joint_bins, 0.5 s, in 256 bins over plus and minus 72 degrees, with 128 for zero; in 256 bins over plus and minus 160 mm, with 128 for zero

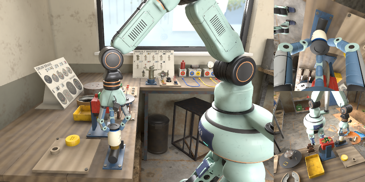R joints -13 26 103 -2 43 33, 467 107 138, 0 0 -100, 95 -32 0, 43, tips 0 -29 146, 25 15 146, -26 15 146. Torso joints 279. Base. Camera 421 731 486, -6 -95 -32, -100 6 0

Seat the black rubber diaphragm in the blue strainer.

128 128 128 128 128 128 96 128 121 129 135 133 129 121 132 129 128 128 128 128
